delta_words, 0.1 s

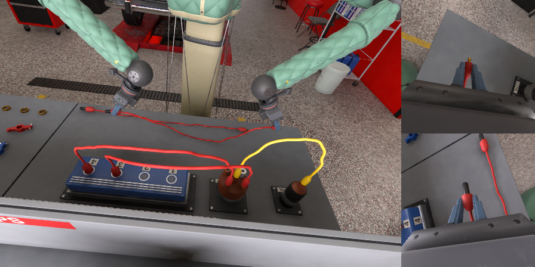R -287 536 613, -55 84 -1, 17 12 98, 22. L 375 543 597, 54 84 -4, 11 -12 -99, 16. Base. Camera 642, 7 72 69, 100 -10 0

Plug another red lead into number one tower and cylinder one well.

R right 14 up 32 near 15 tipnear 5 cw 5 tipright 6 close 22 L left 10 up 28 near 11 tipnear 5 ccw 5 tipleft 6 close 16 B500500500
